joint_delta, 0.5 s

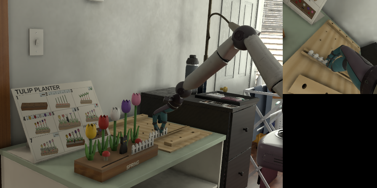R joints 16 48 14 88 -22 11 10, 669 -41 48, -4 0 -100, 100 1 -4, 0, tips 15 41 124, 23 55 125, 6 55 125, -10 40 63, -21 39 57. Torso joints 613. Base. Camera -197 1248 495, 60 -78 -17, -79 -61 5

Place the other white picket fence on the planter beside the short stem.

R509483511501504517494500t501511496i499494498m500493497r500500495l500500497 B500500500
